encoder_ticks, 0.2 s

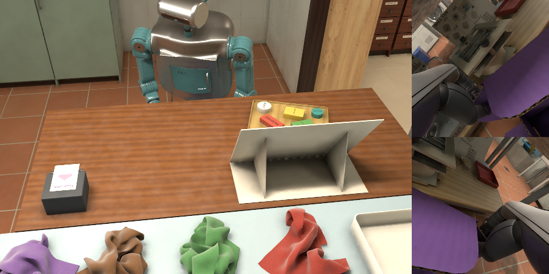R joints 12 6 -34 77 -48 -47 82, 413 -136 251, 0 0 -100, 94 -33 0, 0, tips 16 38 124, 22 49 125, 7 51 125. L joints 11 8 -29 79 -39 -33 60, 422 141 250, 0 0 -100, -100 -5 0, 0, tips 15 -39 123, 21 -50 125, 3 -51 125. Torso joints 11. Base. Camera 1999 438 1866, -76 -15 -63, -20 98 0
2187,2111,1660,2920,1504,1513,2985,0,16,38,124,22,49,125,7,51,125,2169,2136,1723,2943,1609,1670,2726,0,15,-39,123,21,-50,125,3,-51,125,11,0,0,2048

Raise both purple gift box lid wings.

2187,2112,1661,2920,1506,1514,2985,0,20,68,109,18,30,115,5,39,119,2170,2135,1723,2943,1609,1669,2726,0,19,-67,109,19,-31,115,5,-42,119,11,1,-13,2060
